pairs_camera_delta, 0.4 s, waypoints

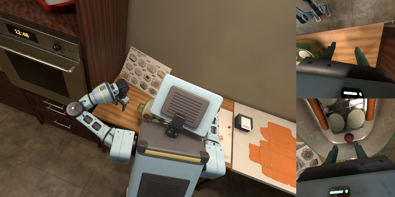R 51 83 1366, -35 52 78, -31 72 -62, 50. L -200 59 1275, -19 66 73, -75 -58 32, 60. Base. Camera 2081, 15 -62 -77

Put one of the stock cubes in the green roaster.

R: position x=+142 y=+7 z=-3 rotation rx=+1.4 ry=+2.2 rz=-9.3 grip=-12 | L: position x=+0 y=+0 z=+0 rotation rx=+0.0 ry=+0.0 rz=+0.0 | base forward=+0 left=+0 turn_left=+0.0
